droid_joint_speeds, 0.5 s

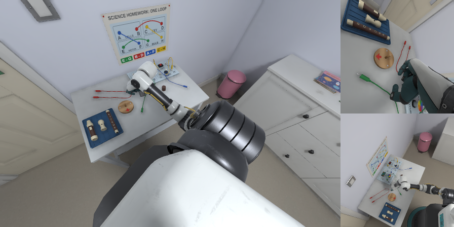R joints 15 25 112 33 -87 -27, 484 -315 72, 2 -21 -98, 82 57 -10, 16, tips 17 25 106, 17 69 108, 6 43 74, -10 40 66, -21 39 59. Torso joints 278. Base. Head -52 57. Camera 76 -59 639, 26 -43 -87, -78 -62 7

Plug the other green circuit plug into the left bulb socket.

[-0.01, 0.34, -0.38, 1.26, -0.02, 0.07, 0.83, 0.000, 0.000, 0.000, 0.000, 0.000, 0.000, 0.000, 0.000, 0.000, 0.000, 0.000, 0.000, 0.000, 0.000, 0.000, 0.000, 0.000, 0.000, 0.000, 0.00, 0.00]
